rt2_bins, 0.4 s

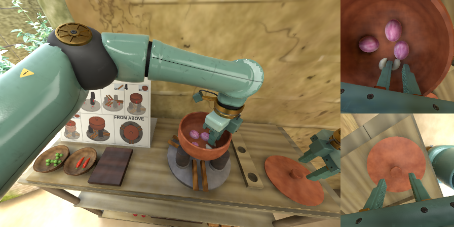R 398 -414 903, 1 1 -100, -96 26 -1, 48. L 450 -120 954, 0 1 -100, 70 -71 0, 22. Base. Head 5 41. Camera 193 6 1281, 75 6 -66, 8 -100 0

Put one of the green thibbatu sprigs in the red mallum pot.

0 128 128 128 128 128 128 144 127 140 167 128 128 130 175 128 128 128 128 128
